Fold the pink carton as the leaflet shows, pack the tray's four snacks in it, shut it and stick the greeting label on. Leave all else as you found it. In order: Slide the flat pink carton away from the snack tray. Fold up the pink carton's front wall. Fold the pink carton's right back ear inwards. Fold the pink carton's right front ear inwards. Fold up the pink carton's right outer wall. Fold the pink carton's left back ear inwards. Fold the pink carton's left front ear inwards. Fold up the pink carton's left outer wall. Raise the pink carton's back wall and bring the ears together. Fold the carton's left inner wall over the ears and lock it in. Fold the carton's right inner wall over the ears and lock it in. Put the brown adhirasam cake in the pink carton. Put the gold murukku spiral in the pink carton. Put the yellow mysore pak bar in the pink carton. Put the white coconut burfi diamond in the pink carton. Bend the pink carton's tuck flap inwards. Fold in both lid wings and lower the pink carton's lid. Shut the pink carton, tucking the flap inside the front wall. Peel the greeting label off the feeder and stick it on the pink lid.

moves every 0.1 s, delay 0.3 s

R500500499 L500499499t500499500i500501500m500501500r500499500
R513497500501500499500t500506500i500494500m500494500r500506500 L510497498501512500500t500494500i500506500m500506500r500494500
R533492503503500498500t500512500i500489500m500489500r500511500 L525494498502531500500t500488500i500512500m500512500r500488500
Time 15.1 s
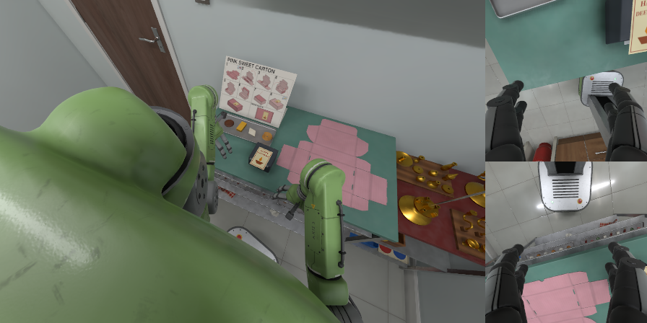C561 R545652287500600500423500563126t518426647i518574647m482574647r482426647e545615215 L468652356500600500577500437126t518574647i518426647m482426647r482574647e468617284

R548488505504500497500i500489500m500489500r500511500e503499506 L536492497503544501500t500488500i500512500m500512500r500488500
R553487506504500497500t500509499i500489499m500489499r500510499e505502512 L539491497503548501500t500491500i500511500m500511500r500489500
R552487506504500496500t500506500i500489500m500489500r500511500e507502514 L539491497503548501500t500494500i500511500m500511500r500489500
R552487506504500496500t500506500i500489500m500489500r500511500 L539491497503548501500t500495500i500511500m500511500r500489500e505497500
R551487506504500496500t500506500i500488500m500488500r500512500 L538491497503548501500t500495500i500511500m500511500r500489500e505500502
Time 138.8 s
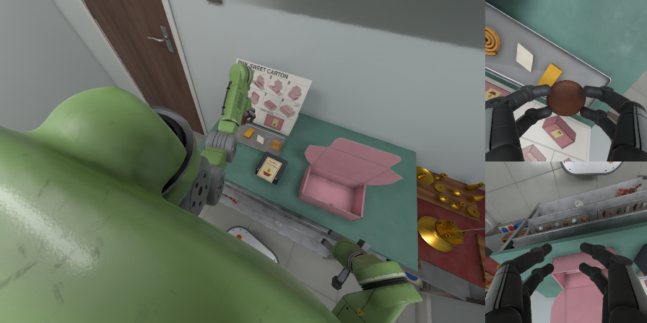C561 R579654255523593529423500563042t519471647i518530647m482529647r482471647e521622179 L503661396500600501400500500042t519530632i518471633m482471633r482530633e482618325

L540498458499507500500t500499500
L540498457499507500500
L540498457499506500500
L539498458499506500500
L539498458499507500500
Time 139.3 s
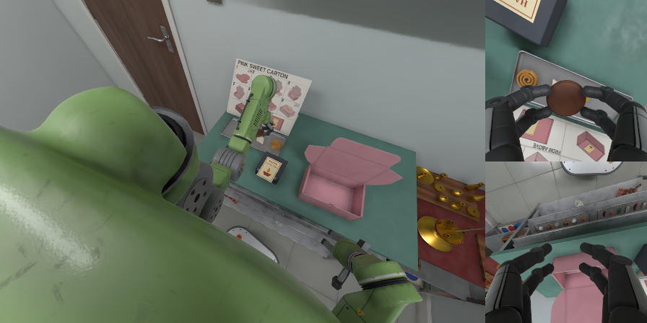C561 R579654255523593529423500563042t519471647i518530647m482529647r482471647e521622179 L522660377499600501401499510042t519530631i518471633m482471633r482530633e488622311

L539498458499507499500r500496498
L539497458499506499500m500502500
L539497458499506500500
L539497458499507500500
L538498459500507499500
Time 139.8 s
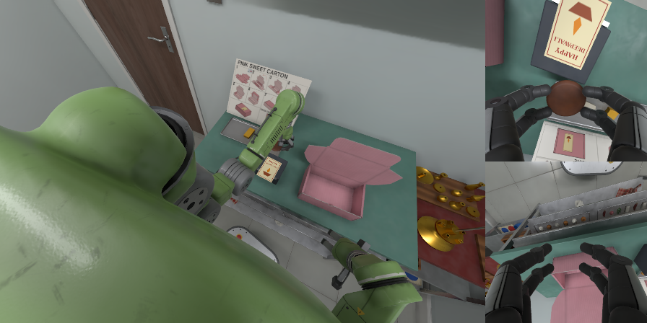C561 R579654255523593529423500563042t519471647i518530647m482529647r482471647e521622179 L542659355500600501402499521042t519530631i518471633m482471632r482530633e494623301

L538498459500506499500
L538497459499506499500
L538497459499506500500
L538497459500507499500
L538497459500507499500
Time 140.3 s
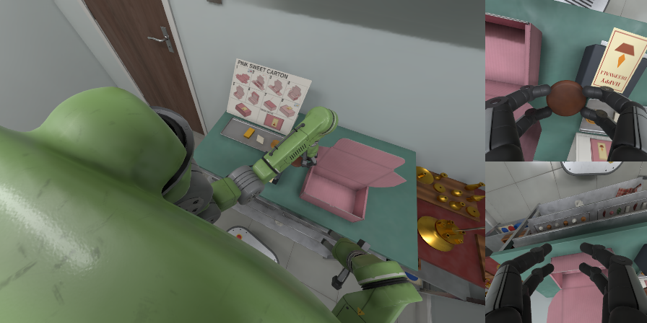C561 R579654255523593529423500563042t519471647i518530647m482529647r482471647e521622179 L563658334499600500405499532042t519529631i518471633m482471633r482530633e502622295

L538499459499506499500
L537505460
L533514463
L522530475500500499500
L510544488
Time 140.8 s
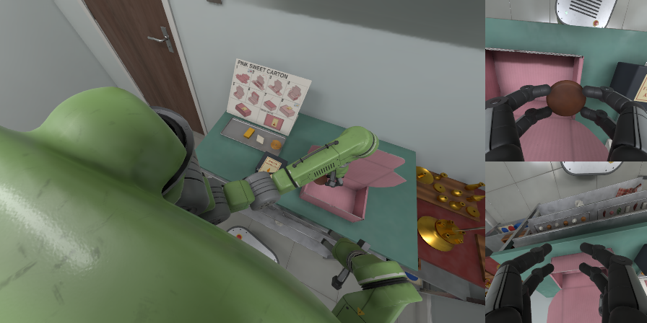C561 R579654255523593529423500563042t519471647i518530647m482529647r482471647e521622179 L585659311499600500409499542042t519529631i518471633m482471633r482530633e515622290

L502545497
L499537500
L498532501
L498529501
L498523501
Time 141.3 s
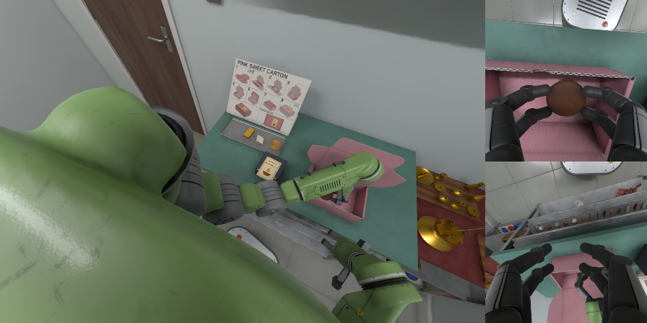C561 R579654255523593529423500563042t519471647i518530647m482529647r482471647e521622179 L589679306499600500409499542042t519529631i518471633m482471633r482530633e517628286

L498515500
L498508500
L498504500m500501500r500497499
Lt500499500i500501500r500499500
L499500500t500501500i500499501m500499500r500501501
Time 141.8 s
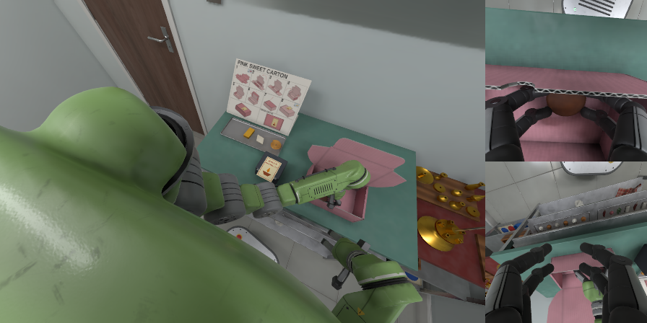C561 R579654255523593529423499563042t519471647i518530647m482529647r482471647e521622179 L589688306499600500409499542042t519529631i518471633m482471633r482530633e515631286

Lt500502500i500498502m500498500r500502502
Lt500503500i500498504m500497500r500502504
Lt500503501i500497505m500497500r500503505
Lt500504503i500497506m500496500r500503506
Li500498503r500503504
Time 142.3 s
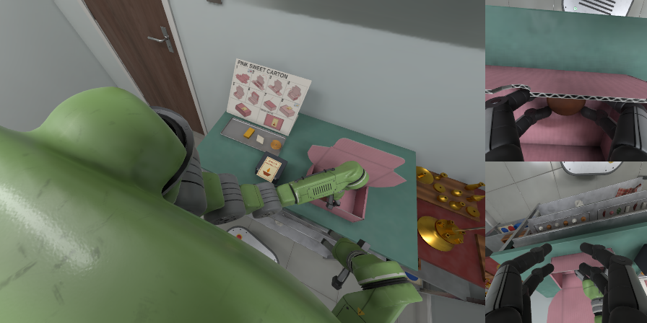C561 R579654255523593529423499563042t519471647i518530647m482529647r482471647e521622179 L589688306500600500409500542047t519532631i518469636m482469633r482532636e515631286

Li500498502r500503503
Li500498501r500503502
Li500498501m500499500r500503502
Li500498501r500504502
Li500498501r500504502
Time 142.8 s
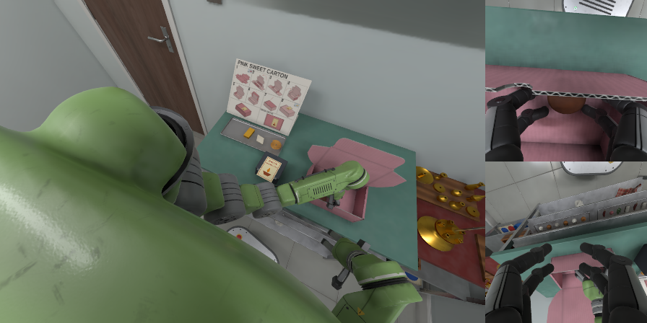C561 R579654255523593529423499563042t519471647i518530647m482529647r482471647e521622179 L590688307500600500409500542051t519535634i518468640m482466633r482533640e515631286

Li500498501r500504502
Li500498501r500505502
L498500500
L498487500i500498501
L498472500i500499500r500505502
L499461500t500502502i500500497m500497504r500501498
L499459500t500501502i500500495r500498496
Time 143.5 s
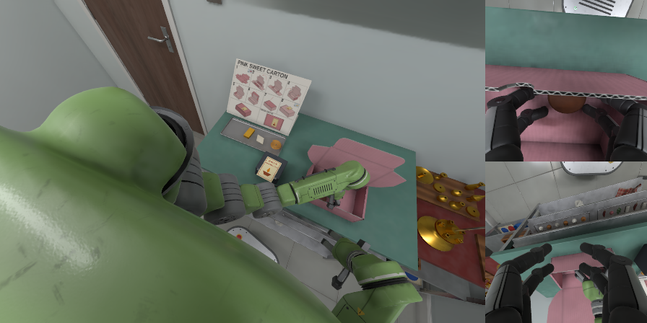C561 R579654255523593529423499563042t519471647i518530647m482529647r482471647e521622179 L589686306500600500409500542053t519535634i518466641m482466633r482537642e515631286

L499460500m500499503r500497493
L499463500i500499497r500498495
L499476499i500498499r500500497
L499490499
hold
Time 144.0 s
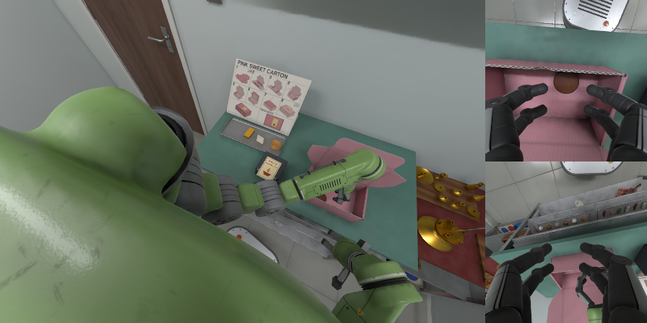C561 R579654255523593529423499563042t519471647i518530647m482529647r482471647e521622179 L589665307501600500409500542055t519536636i518466636m482463636r482535636e518626287

hold
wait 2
L498499500
L497499500
hold
hold
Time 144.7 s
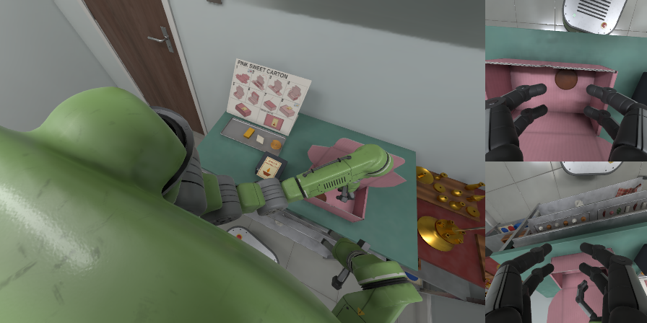C561 R579654255523593529423499563042t519471647i518530647m482529647r482471647e521622179 L589664306500600500409500542056t519536636i518464636m482464636r482536636e518625287

hold
Lt500501501i500498501m500499501r500501501
Lt500509506i500491506m500491506r500509506
Lt500519510i500477511m500478511r500523511
Lt500528510i500468510m500468510r500532510
Lt500526505i500471505m500472504r500529505
Lm500483500
Lt500510499
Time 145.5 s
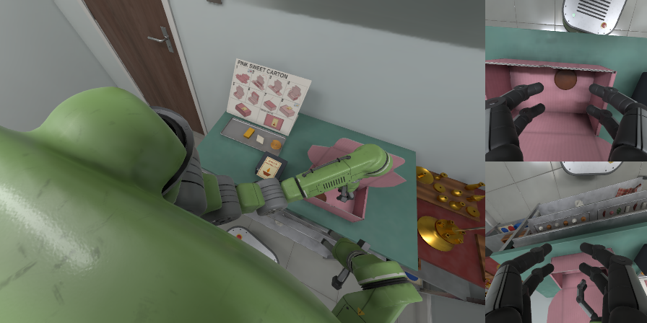C561 R579654255523593529423499563042t519471647i518530647m482529647r482471647e521622179 L589664306500600500409500542084t519549644i518449644m482449645r482551644e518625287

hold
hold
L490486506500508500500t500498500i500501500m500501500r500499500
L481476512500516500500t500490500i500507500m500507500r500493500
L470480518500520500500t500488500i500512500m500512500r500488500
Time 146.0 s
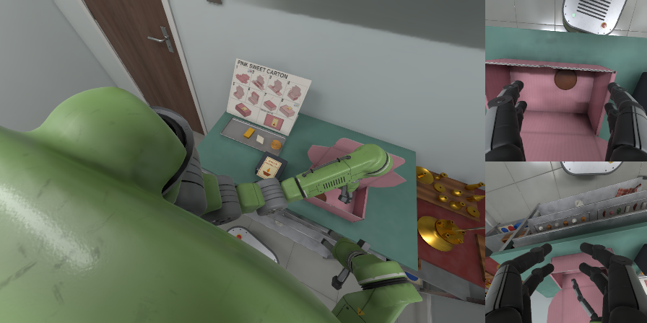C561 R579654255523593529423499563042t519471647i518530647m482529647r482471647e521622179 L589664306500600500409500542126t519574647i518426647m482426647r482574647e518625287

L461492523500521500500t500490500i500511500m500512500r500489500
L457499526500521501500t500493499i500510499m500511499r500490499
L458501527500520501500t500495500i500510500m500511500r500489500
L459502527500520501500t500495500i500511500m500512500r500489500
L459503528500520501500t500495500i500512500m500512500r500488500
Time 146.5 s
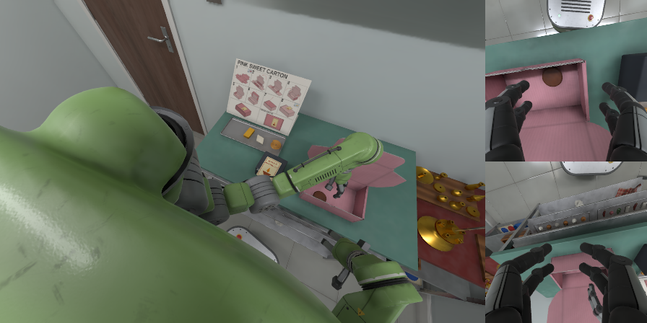C561 R579654255523593529423499563042t519471647i518530647m482529647r482471647e521622179 L574657316501600500428500569105t519560647i518439647m482440647r482561647e507623289

L462503531500521501500t500493500i500511500m500511500r500489500
L466503535500521501500t500492500i500504500m500505500r500496500
L473503540501520501500t500492500i500505500m500504500r500496500
L479502543501520501500t500492500
L486503545500520501500t500501500i500507500m500507500r500493500
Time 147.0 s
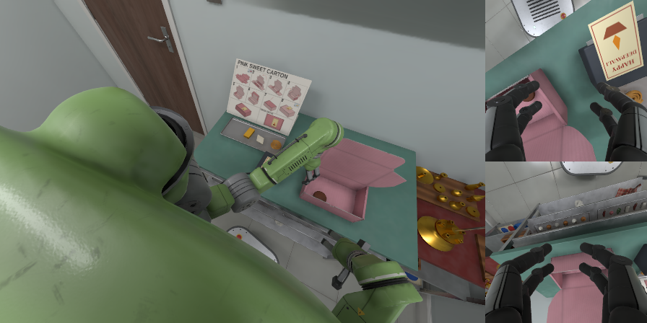C561 R579654255523593529423499563042t519471647i518530647m482529647r482471647e521622179 L556658330501600500454500589083t519553647i518454647m482455647r482546647e494622291

L491502547500520500500t500502500i500501500m500501500r500498500
L494502548501520500500t500498500
L495502548501520500500t500495500i500504500m500503500r500496500
L495502547501520499500t500498500i500499500m500498500r500501500
L494504547501520499500t500499500i500501500m500501500r500499500
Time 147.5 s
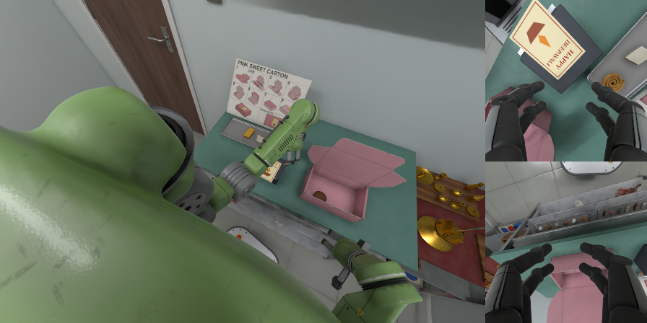C561 R579654255523593529423500563042t519471647i518530647m482529647r482471647e521622179 L548660353500600499489501599074t519548647i518458647m482459647r482541647e496618302

L495511544502520499500t500499500i500497500m500497500r500503500
L496519539502520499500i500498500
L497531525501520499500
L498538511501519499500
L500527501502512499500
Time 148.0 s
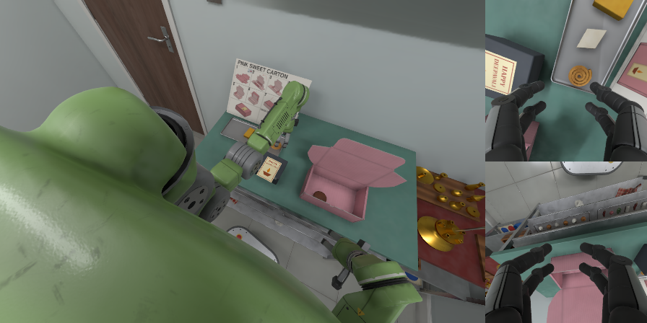C561 R579654255523593529423500563042t519471647i518530647m482529647r482471647e521622179 L545664377500600499525501597069t519544647i518458647m482459647r482541647e500613317

L500510499
Le500482499
Le501481500
Le502480500
Le502479501
